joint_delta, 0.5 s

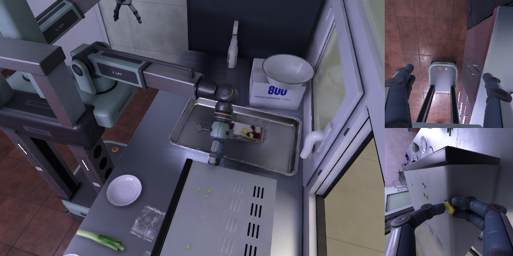R joints 102 94 194 -49 -84 -101, -263 -770 1056, -76 0 -65, 65 0 -76, 10, tips 0 -14 130, 12 13 130, -12 13 131. L joints -26 107 166 0 -108 116, 552 -75 1100, 0 0 -100, 0 -100 0, 126, tips 0 75 145, 12 -74 147, -12 -74 147. Torso joints 658. Camera -733 -853 1776, 64 20 -74, 28 -96 -2

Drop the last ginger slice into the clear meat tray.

R463449492327516583499t500500500i500500500m500500500
